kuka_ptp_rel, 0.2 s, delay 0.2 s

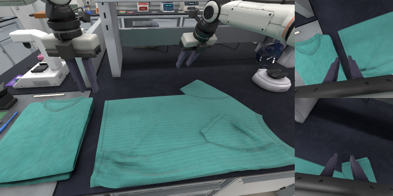R joints 109 23 -112 50 107 -64 12, 725 -209 996, 44 11 -89, 24 -97 0, 44. L joints 124 29 -115 81 120 -88 38, 512 176 1021, 0 0 -100, -11 -99 0, 32. Torso joints 305. Base. Head -3 41. Camera 154 -4 1282, 75 -4 -66, -5 -100 0

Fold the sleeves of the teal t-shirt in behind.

R: PTP_REL {A1 0.10, A2 0.12, A3 -0.03, A4 0.26, A5 -0.04, A6 0.03, A7 0.13}
L: PTP_REL {A1 0.08, A2 0.06, A3 0.01, A4 0.15, A5 0.00, A6 0.01, A7 0.09}
SET_base({forward 3.5, left 0.0, turn_left 0.36})
